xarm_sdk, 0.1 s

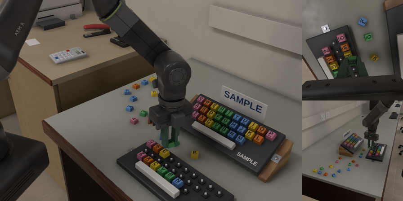R 310 -436 70, 0 0 -100, 77 -64 0, 20. Base. Camera -381 -640 654, 79 30 -53, 35 -94 0
arm.set_servo_cartesian([309.7, -435.5, 70.3, -180.0, -0.2, 50.1])
arm.set_gripper_position(157)
base.move(0.0, 0.0, 0.0)

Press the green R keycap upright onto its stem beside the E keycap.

arm.set_servo_cartesian([292.5, -446.4, 60.6, -179.9, -0.2, 60.6])
arm.set_gripper_position(2)
